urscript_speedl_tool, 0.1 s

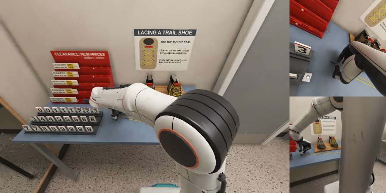R -166 577 515, 1 100 -1, 28 1 96, 4, tips 24 48 154, 25 85 157, 9 61 105, -14 57 94, -30 56 84. Base. Camera 587, 0 63 78, 100 0 0

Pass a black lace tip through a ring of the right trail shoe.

speedl(in_tool([0.020, 0.007, 0.018, 0.02, 0.07, -0.35]), a=5)
rq_move(249)
set_thumb([0.000, 0.000, 0.000])
set_index([0.000, 0.000, 0.000])
set_middle([0.000, 0.000, 0.000])
set_ring([0.000, 0.000, 0.000])
set_little([0.000, 0.000, 0.000])
set_base([0.000, 0.000, 0.00])
